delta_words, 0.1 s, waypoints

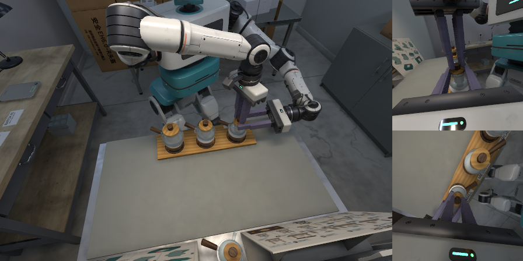R 140 506 445, 0 100 -1, -47 1 88, 20. L 141 532 445, -99 12 -7, -7 0 100, 41. Base. Camera 648, -4 79 61, 100 4 0

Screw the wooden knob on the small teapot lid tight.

R right 0 tipaway 0 open 9 L right 1 tipaway 0 close 6 B500500500
